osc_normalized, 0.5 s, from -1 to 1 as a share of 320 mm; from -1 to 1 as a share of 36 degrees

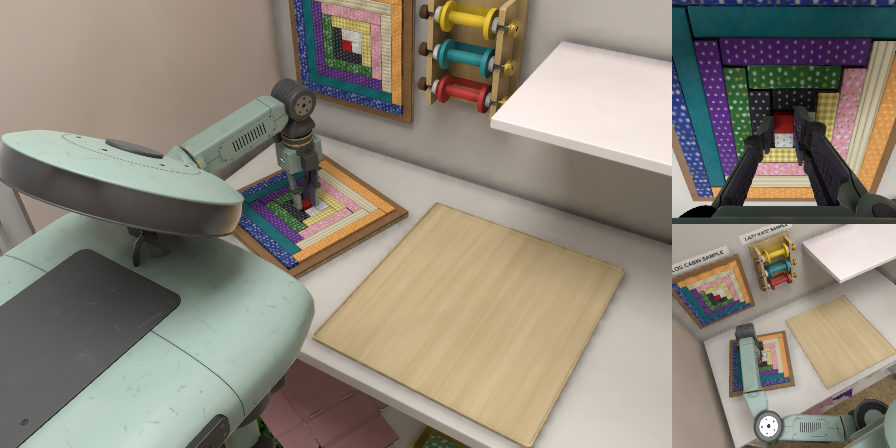R 721 251 44, 0 0 -100, 95 -31 0, 24. Base. Camera -198 -526 939, 62 47 -63, 56 -82 -6

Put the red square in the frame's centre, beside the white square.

[0.000, 0.003, -0.005, 0.000, 0.000, 0.000, 0.77, 0.000, 0.000, 0.000]
